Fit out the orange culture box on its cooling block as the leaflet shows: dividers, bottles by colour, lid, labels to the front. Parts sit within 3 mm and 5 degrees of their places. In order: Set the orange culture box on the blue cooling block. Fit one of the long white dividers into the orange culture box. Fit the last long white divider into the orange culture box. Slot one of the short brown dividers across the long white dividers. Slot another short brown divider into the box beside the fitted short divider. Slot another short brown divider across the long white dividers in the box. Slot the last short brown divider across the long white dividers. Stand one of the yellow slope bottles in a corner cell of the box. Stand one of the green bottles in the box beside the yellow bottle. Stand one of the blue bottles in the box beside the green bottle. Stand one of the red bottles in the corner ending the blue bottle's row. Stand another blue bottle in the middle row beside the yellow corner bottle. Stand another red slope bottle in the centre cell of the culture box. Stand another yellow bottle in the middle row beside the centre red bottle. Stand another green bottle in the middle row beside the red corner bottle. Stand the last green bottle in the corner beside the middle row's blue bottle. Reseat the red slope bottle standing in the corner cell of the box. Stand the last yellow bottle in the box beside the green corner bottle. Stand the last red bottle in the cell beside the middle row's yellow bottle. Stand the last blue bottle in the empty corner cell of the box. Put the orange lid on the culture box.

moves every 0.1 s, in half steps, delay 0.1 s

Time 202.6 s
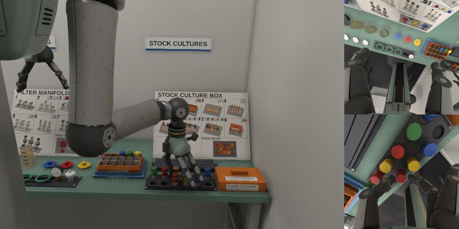C519 R505620443499600500569501427026t500477645i523600632m500521646r477603629e459554372 L385551476499600500598501518126t500576645i523426647m500426647r477426647e324456446

R499498498500502500500
R501496498t500506500m500494500
R501484498t500502499i500503497m500496499
R500468500t500505498i500502499m500491497r500498502
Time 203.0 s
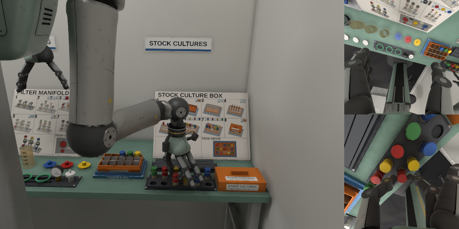C519 R505620443499600500568501427019t500482646i523600632m500519648r477603629e460554372 L385551476499600499598501518126t500576645i523426647m500426647r477426647e324456446

R500442500t500508496i500498501m500486494r500494505
R498424499t500509496i500495504m500486494
R489432503t500510496i500494505m500485494r500494505
R474450511t500509497i500494505r500494505
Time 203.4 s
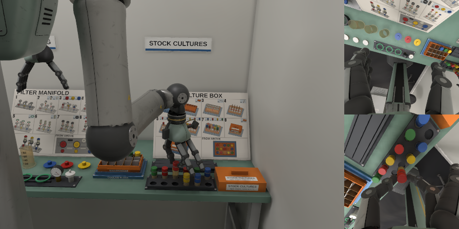C519 R505607444500600500568500427017t500482645i523597634m500517647r477598633e472552366 L385551476499600499598501518126t500576645i523426647m500426647r477426647e324456446

R449474525i500493505r500494505
R427490537t500507498m500490497r500493505
R412496546t500504499i500498501m500493498r500497502
R405498550i500499500r500500499
